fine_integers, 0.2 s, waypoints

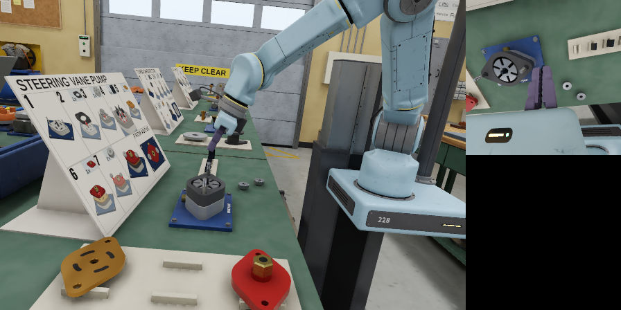R 189 -507 125, 1 -40 -92, -100 0 -1, 3. Camera 906 -478 312, -96 3 -28, 0 100 9
18902,-50714,12509,19962,-20016,4209,284

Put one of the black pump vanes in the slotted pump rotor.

24592,-49779,14409,19961,-20004,4188,0
